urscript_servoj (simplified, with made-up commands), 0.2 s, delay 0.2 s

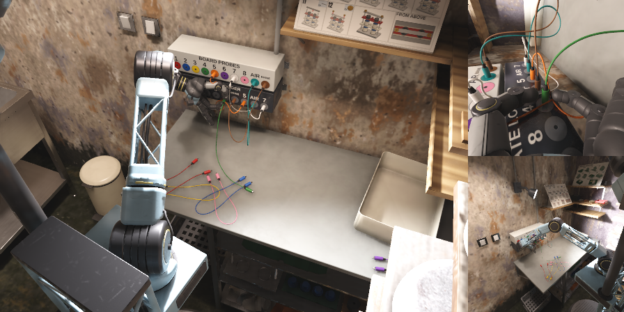R joints -29 57 10 75 -72 88 -41, 828 239 239, 37 -84 -39, -8 39 -92, 23, tips 0 -25 158, 30 125 156, 0 21 160, -30 130 151. Torso joints 594. Base. Camera -249 -486 1239, 59 37 -72, 52 -85 -2
servoj([-0.5143, 0.9886, 0.1773, 1.3036, -1.2564, 1.5420, -0.7194])
rq_move(217)
set_thumb([0.000, -0.025, 0.158])
set_index([0.030, 0.125, 0.156])
set_middle([0.000, 0.021, 0.160])
set_ring([-0.030, 0.130, 0.151])
set_torso([0.594])
set_base([0.000, 0.000, 0.0000])

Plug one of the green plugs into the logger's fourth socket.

servoj([-0.5187, 0.9609, 0.1723, 1.3673, -1.2861, 1.5035, -0.6754])
rq_move(242)
set_thumb([0.000, -0.019, 0.156])
set_index([0.030, 0.116, 0.164])
set_middle([0.000, 0.013, 0.157])
set_ring([-0.030, 0.114, 0.166])
